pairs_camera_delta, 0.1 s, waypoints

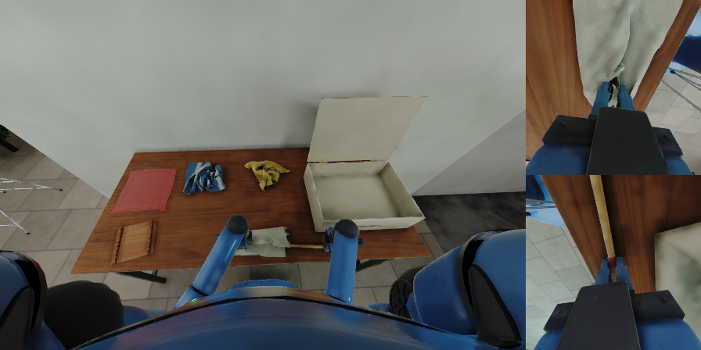R 296 327 798, 0 60 80, 4 -80 60, 13. L -91 312 804, 0 59 81, 5 81 -59, 19. Base. Camera 858, 0 -60 -80

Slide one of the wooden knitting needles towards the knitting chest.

R: position x=+6 y=+0 z=+0 rotation rx=-0.1 ry=+0.0 rz=-0.1 grip=-4 | L: position x=+0 y=+2 z=+3 rotation rx=-0.4 ry=-0.2 rz=+0.0 grip=+1 | base forward=+0 left=-1 turn_left=+0.0
